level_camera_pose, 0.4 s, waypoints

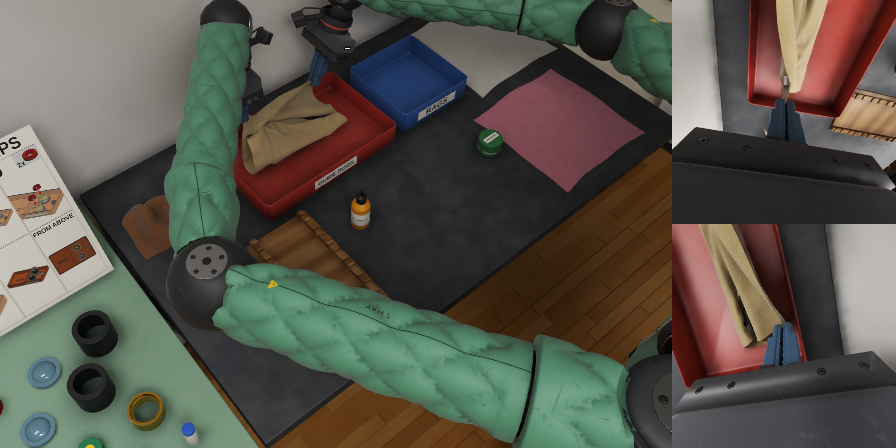R -47 1015 1126, -32 91 -25, -62 0 78, 2. L -182 944 946, 0 100 0, 62 0 -78, 2. Base. Camera 1091, 0 81 59, 100 0 0
R488754531468591475438500578002 L454736487500600500562500422002 B500500500

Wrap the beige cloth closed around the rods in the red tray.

R488755531468591475438500578000 L454736487499600501562501422003
